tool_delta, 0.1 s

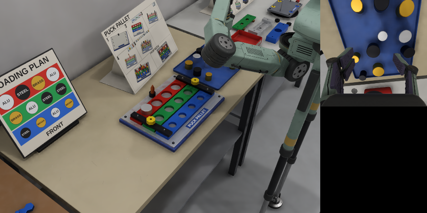R 280 868 1416, 0 100 0, -71 0 70, 85. Base. Camera 985, 1 66 75, 100 -1 0

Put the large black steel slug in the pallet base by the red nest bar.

R497500493500500498475 B500500500
